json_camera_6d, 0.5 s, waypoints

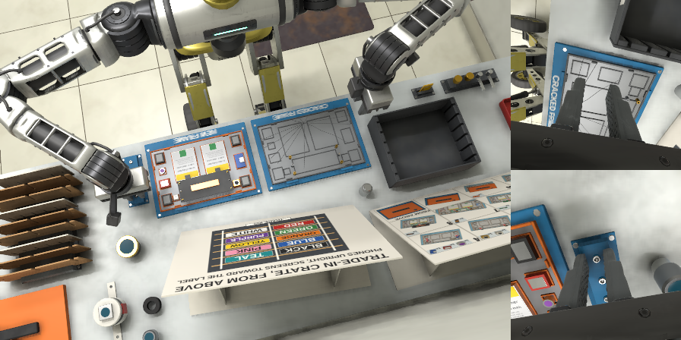R -291 60 1007, 2 29 96, -97 23 -5, 18. L 244 -153 959, 2 29 96, 24 93 -28, 25. Base. Camera 989, -2 -29 -96
{"right": {"position": [-0.291, 0.060, 1.007], "rotation": [0.238, 0.928, -0.285, -0.971, 0.233, -0.053], "gripper": 0.018}, "left": {"position": [0.244, -0.153, 0.959], "rotation": [0.970, -0.236, 0.049, 0.240, 0.928, -0.284], "gripper": 0.025}, "base": [0.000, 0.000, 0.000]}

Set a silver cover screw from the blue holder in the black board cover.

{"right": {"position": [-0.291, 0.060, 1.008], "rotation": [0.238, 0.928, -0.285, -0.971, 0.233, -0.053], "gripper": 0.018}, "left": {"position": [0.244, -0.153, 0.959], "rotation": [0.970, -0.237, 0.046, 0.240, 0.928, -0.284], "gripper": 0.025}, "base": [0.000, 0.000, 0.000]}
